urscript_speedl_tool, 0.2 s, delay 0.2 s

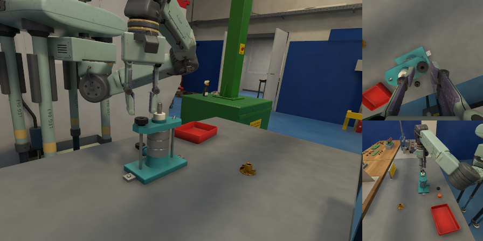R -83 94 449, 0 100 0, -93 0 -37, 37. Base. Camera 273, 2 27 96, 100 -7 0

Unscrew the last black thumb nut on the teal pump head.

speedl(in_tool([0.000, -0.001, 0.018, 0.01, -0.01, 1.35]), a=5)
rq_move(177)
set_base([0.000, 0.000, 0.00])
